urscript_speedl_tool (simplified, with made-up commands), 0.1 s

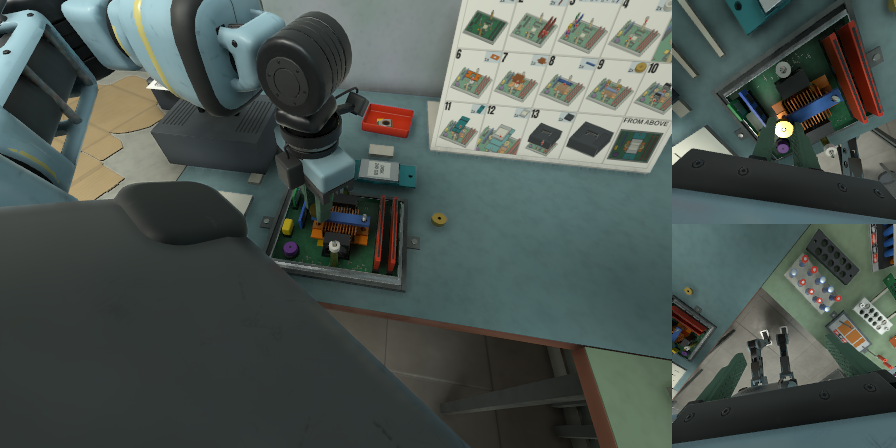R 306 83 -28, 0 100 0, 73 0 -69, 110. L -29 333 274, 0 100 0, 58 0 -81, 22. Base. Head 43 54. Camera 399, 0 81 59, 100 0 0

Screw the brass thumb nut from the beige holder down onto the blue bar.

right: speedl(in_tool([0.000, 0.000, 0.000, 0.00, 0.00, 0.00]), a=5)
right: rq_move(0)
left: speedl(in_tool([0.000, 0.000, 0.000, -0.01, 0.01, 0.13]), a=5)
left: rq_move(255)
set_base([0.000, 0.000, 0.00])
set_head([0.00, 0.00])
